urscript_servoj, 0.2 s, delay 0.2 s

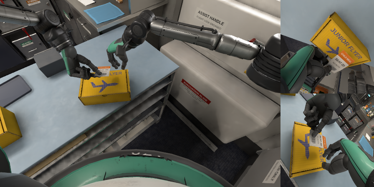R joints 76 16 -86 84 75 -53 1, 474 117 147, -1 -3 -100, 39 92 -3, 12, tips 15 33 124, 24 60 126, 6 60 125, -10 40 66, -22 39 60. L joints -62 133 32 90 151 -67 106, 421 196 153, -14 -90 -41, 39 -43 81, 0, tips 15 -43 124, 17 -54 125, 6 -45 65, -10 -43 57, -21 -42 52. Torso joints 364. Base. Head 4 56. Camera 83 4 557, 54 4 -84, 7 -100 0
servoj([1.3267, 0.2723, -1.4950, 1.4582, 1.3005, -0.9280, 0.0154]) # right
rq_move(224) # right
set_thumb([0.015, 0.033, 0.124]) # right
set_index([0.024, 0.060, 0.126]) # right
set_middle([0.006, 0.060, 0.125]) # right
set_ring([-0.010, 0.040, 0.066]) # right
set_little([-0.022, 0.039, 0.060]) # right
servoj([-1.0856, 2.3280, 0.5567, 1.5645, 2.6278, -1.1645, 1.8440]) # left
rq_move(255) # left
set_thumb([0.015, -0.043, 0.124]) # left
set_index([0.017, -0.054, 0.125]) # left
set_middle([0.006, -0.045, 0.065]) # left
set_ring([-0.010, -0.043, 0.057]) # left
set_little([-0.021, -0.042, 0.052]) # left
set_torso([0.364])
set_base([0.000, 0.000, 0.0000])
set_head([0.0668, 0.9772])

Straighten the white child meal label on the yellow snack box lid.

servoj([1.2947, 0.1182, -1.5121, 1.3111, 1.2684, -0.9000, 0.0087]) # right
rq_move(223) # right
set_index([0.024, 0.060, 0.125]) # right
set_middle([0.006, 0.061, 0.125]) # right
set_little([-0.021, 0.039, 0.060]) # right
servoj([-1.1599, 2.3328, 0.5454, 1.5555, 2.6269, -1.0846, 1.8115]) # left
rq_move(254) # left
set_thumb([0.017, -0.048, 0.122]) # left
set_index([0.017, -0.048, 0.123]) # left
set_middle([0.006, -0.045, 0.064]) # left
set_ring([-0.010, -0.043, 0.056]) # left
set_base([0.000, 0.000, 0.0003])
